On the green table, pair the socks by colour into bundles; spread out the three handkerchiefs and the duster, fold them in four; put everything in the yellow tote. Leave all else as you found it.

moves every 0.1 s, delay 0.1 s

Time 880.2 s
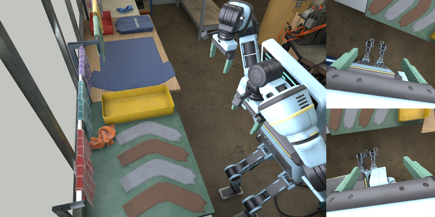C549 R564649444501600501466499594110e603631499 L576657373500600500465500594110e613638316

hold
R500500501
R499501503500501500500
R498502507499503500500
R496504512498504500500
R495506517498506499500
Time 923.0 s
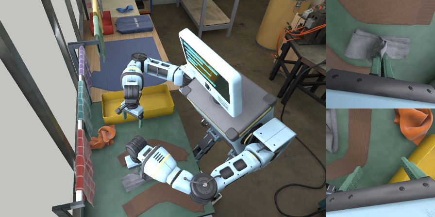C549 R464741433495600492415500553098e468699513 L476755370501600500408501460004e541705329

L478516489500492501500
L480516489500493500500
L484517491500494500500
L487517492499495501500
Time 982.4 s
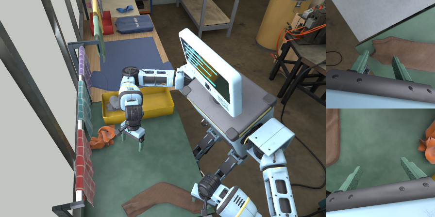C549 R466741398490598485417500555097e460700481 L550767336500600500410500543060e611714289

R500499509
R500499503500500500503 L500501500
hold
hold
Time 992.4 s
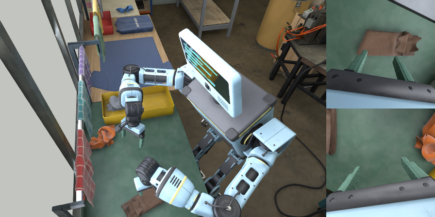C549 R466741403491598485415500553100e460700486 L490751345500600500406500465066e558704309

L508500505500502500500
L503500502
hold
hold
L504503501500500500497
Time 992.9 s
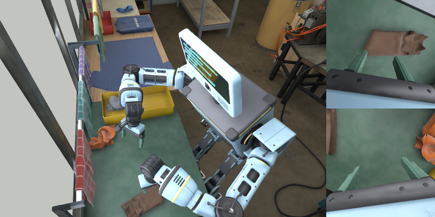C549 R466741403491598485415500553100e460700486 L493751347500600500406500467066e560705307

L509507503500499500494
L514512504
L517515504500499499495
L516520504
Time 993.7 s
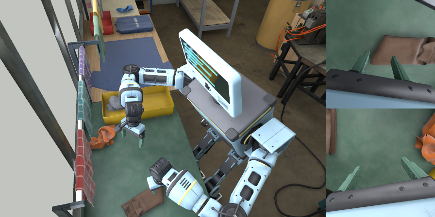C549 R466741403491598485415500553100e460700486 L503763349501600500406501466055e565712304

L501514501500500500497
L501508500
hold
hold
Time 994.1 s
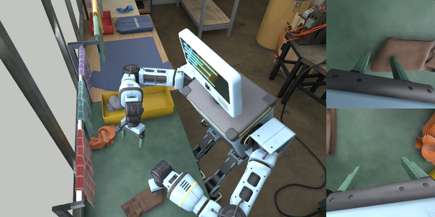C549 R466741403491598485415500553100e460700486 L504769350501600500406501466052e566715304

hold
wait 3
L500502500
L500504500
L500504500
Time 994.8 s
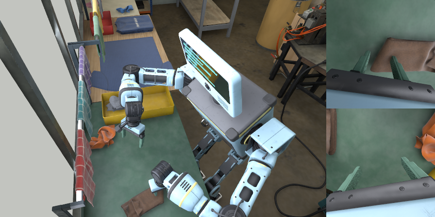C549 R466741403491598485415500553100e460700486 L504770350501600500406501466052e566715304

L500503500
L500504500
L500504500
L500504500
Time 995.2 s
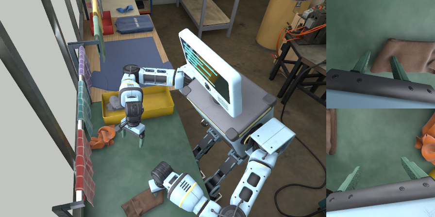C549 R466741403491598485415500553100e460700486 L504771350501600500406501466052e566716304

L500504500
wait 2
L500503500
L499503499500500500493
L498503499
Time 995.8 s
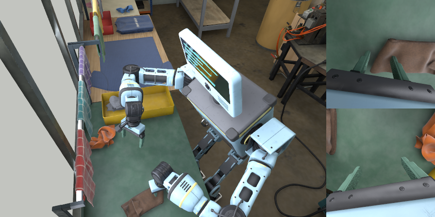C549 R466741403491598485415500553100e460700486 L504772350500600500406500466052e566716304

L497503499501500499492
L496503499
L496503499500499499490
L496503498500499499490
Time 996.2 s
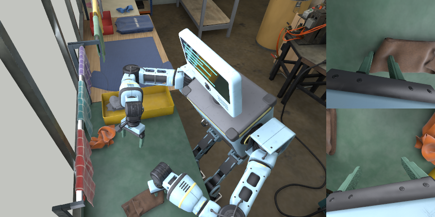C549 R466741403491598485415500553100e460700486 L502772350500600500406500466037e565716305

L496504498500500499493
L496504498
L496503498500500500492
L496503498
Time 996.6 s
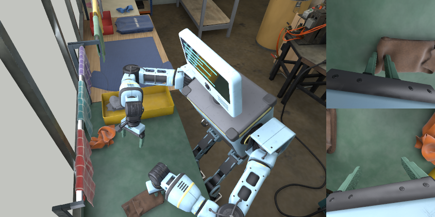C549 R466741403491598485415500553100e460700486 L500772349500600500406500465021e564716305

L496504498500500499493
L495504498500500499493
L496504498
hold
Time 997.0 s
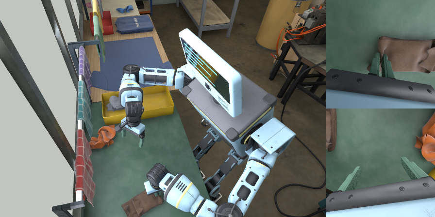C549 R466741403491598485415500553100e460700486 L498772348501600500406500465007e563716306

L499503499
hold
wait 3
L500498499
L499494499500499500500
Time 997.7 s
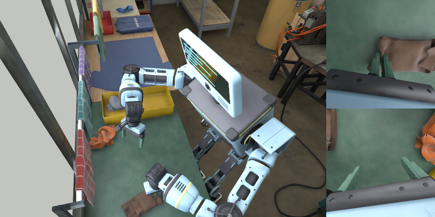C549 R466741403491598485415500553100e460700486 L498772348501600500406501465007e563716306

L498489499
L497483498500498500500
L495480497500497501500
L493481497500497501500
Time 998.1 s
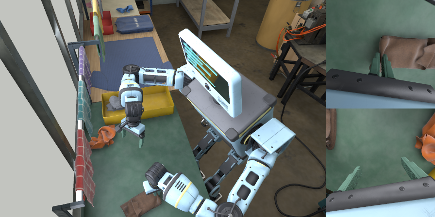C549 R466741403491598485415500553100e460700486 L497767347501600500407501464006e563714306

L491483495500496500500
L488484494500495499500
L485485493500494500500
L484486492500494500500
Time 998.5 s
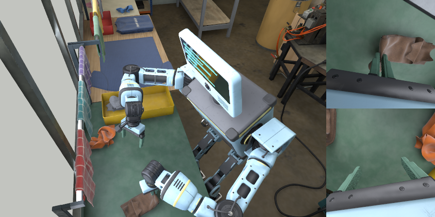C549 R466741403491598485415500553100e460700486 L493759345500600500409500458006e560710307

L483489491500494500500
L483491492500495500500
L486494494500496500500
L490497495500497501500
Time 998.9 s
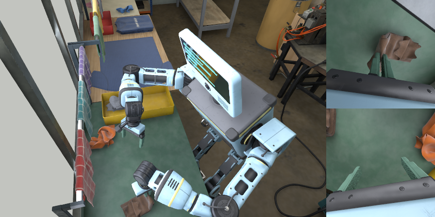C549 R466741403491598485415500553100e460700486 L486754342500600500413500450006e556706310

L494498497
hold
hold
hold
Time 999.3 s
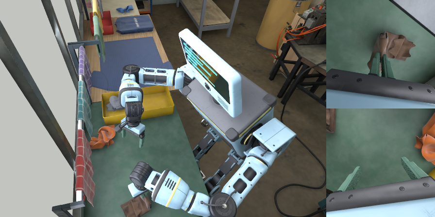C549 R466741403491598485415500553100e460700486 L483753340500600500414500448006e555706311

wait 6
L497501498500499499500
L493502496500498499500
L488503494500497500500
L485504493500496500500
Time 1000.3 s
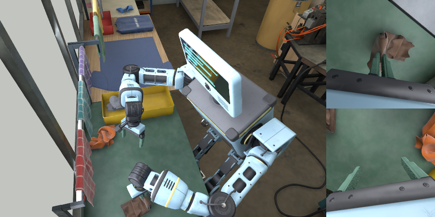C549 R466741403491598485415500553100e460700486 L482754339500600500415501447006e554706312

L484505492500495500500
L483507492499495500500
L483509491499495501500
L484510491499496502500
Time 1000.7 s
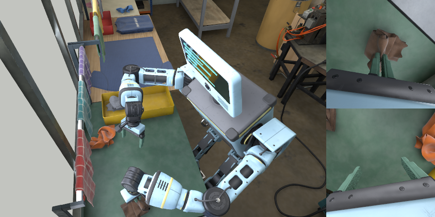C549 R466741403491598485415500553100e460700486 L475756336501600500419501441006e550706317

L485513492498496503500
L486515493497496503500
L487514493497497504500
L489511493497498505500
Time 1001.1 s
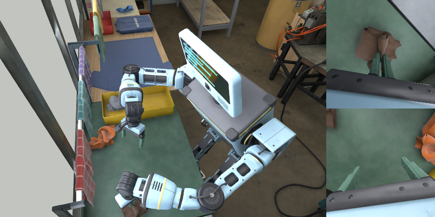C549 R466741403491598485415500553100e460700486 L469761332498600497423496437006e546707321

L491508494496499505500
L493505496496500505500
hold
L499500499499500501500
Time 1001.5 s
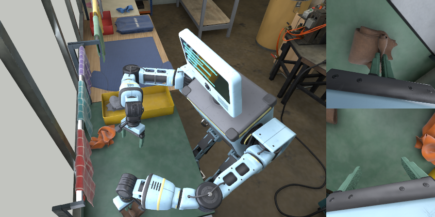C549 R466741403491598485415500553100e460700486 L464765330491599492424488436006e546709322

hold
L500500500
hold
hold
L498500499499500501504
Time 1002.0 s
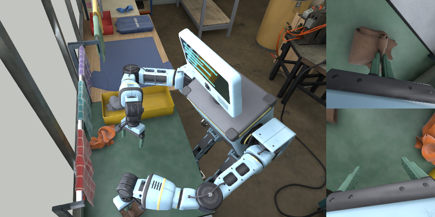C549 R466741403491598485415500553100e460700486 L464765330490599491424487436006e546709322

L496500498498500502523
L494500497498500503500
L495499497498500503521
L498495498498500503500
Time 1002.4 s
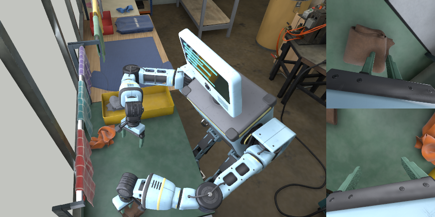C549 R466741403491598485415500553100e460700486 L463765329487598489425483436036e546709322

L500488499499501501512
L503478499500502499500
L506470500502503498500
L510472499503506497500
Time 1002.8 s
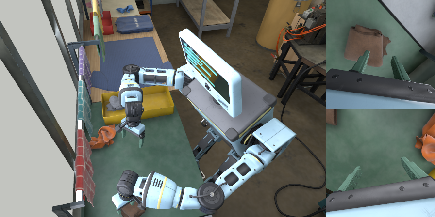C549 R466741403491598485415500553100e460700486 L463758328486598488424481438055e547706321

L514477498503510495503
L520482496503511493500
L524484495504511493500
L526488495504510494500
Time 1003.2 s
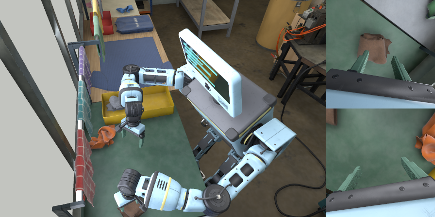C549 R466741403491598485415500553100e460700486 L470748327492600494415490449058e550701317

L526491494503509495500
L522494495502507496500
L517496497502504496503
L509499498501502498500
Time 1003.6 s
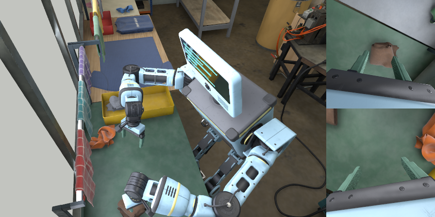C549 R466741403491598485415500553100e460700486 L480745325498600499409497459058e556700310

L503500499
hold
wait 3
R500500494 L504499498500503499500
R500500487500501500500 L510497496499506499500
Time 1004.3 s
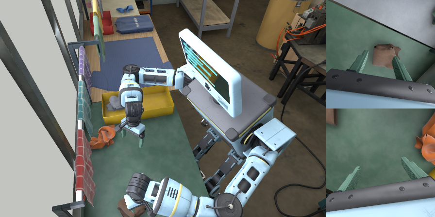C549 R466741403491598485415500553100e460700486 L482745325499600500408499460061e558700309

R500501480499503501500 L516496493498510500500
R500501475499504501504 L520495492498513500500
R501502471499504501500 L523494491498515500500
R500502468498504501504 L524494491498517499500
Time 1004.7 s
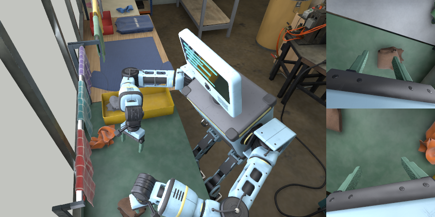C549 R466741395490598485417500556103e459700478 L488743322500600497404499474061e563699304

R500502467498505501500 L525494491498518499500
R501503467498505502500 L524494493498517499500
R502503468498505502500 L523494494498517499500
R502504468498504501503 L522494496498517499500
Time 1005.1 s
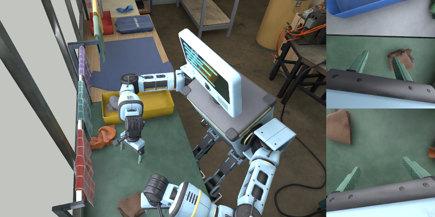C549 R467742381487598483421500562107e460700465 L499740319499600494400499499061e572698298

R502504469499504501500 L521494498497517500500
R503504469499504502500 L520494499497517501497
R503504469498504502500 L519495499496517502500
R504506469498504502500 L519495500496517502497
